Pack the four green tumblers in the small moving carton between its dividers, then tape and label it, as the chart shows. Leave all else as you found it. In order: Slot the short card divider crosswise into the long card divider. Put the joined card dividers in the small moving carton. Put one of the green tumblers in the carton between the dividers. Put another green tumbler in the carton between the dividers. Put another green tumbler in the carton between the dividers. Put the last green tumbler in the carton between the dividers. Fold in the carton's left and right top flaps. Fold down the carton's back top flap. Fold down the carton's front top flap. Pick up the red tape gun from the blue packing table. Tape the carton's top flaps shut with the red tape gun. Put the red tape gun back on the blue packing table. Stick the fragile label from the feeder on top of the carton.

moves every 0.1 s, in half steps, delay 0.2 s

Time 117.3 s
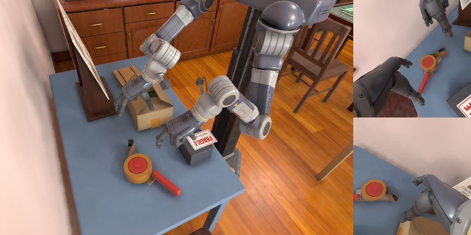C546 R471645393500600500404500471096t515488623i524606624m506606625r490540566l479539560e481625472 L510647362500600500596500528096t516513623i524394624m506394625r490460566l479461559e584651390

R500496508 B522515519
B512509510
hold
hold
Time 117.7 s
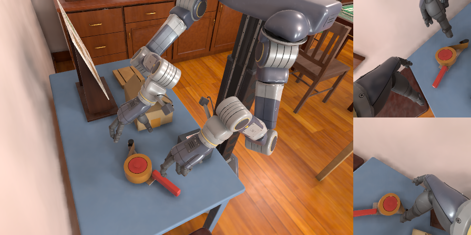C546 R473645369500600500407500463096t515488623i524606624m506606625r490540566l479539560e475625449 L514647341500600500593500537096t516513623i524394624m506394625r490460566l479461559e585651376

hold
hold
hold
hold
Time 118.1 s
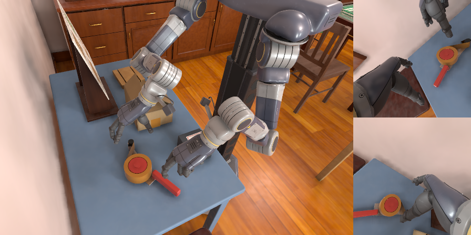C546 R473644369500600500407500462096t515488623i524606624m506606625r490540566l479539560e475625447 L514646341500600500593500537096t516513623i524394624m506394625r490460566l479461559e585651375

hold
hold
hold
hold
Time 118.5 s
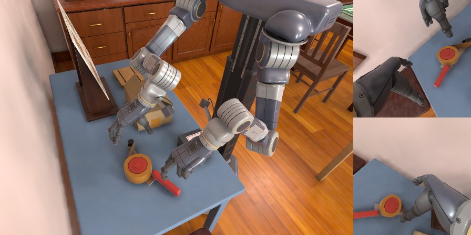C546 R473645368500600500407500462096t515488623i524606624m506606625r490540566l479539560e475625447 L514647340500600500593500537096t516513623i524394624m506394625r490460566l479461559e585651374

hold
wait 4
Rt500498500i500503499m500501500
Rt500491496i499511495m500507497r500501510l501499504
Rt499484491i498518489m499512493r498516536l500503524
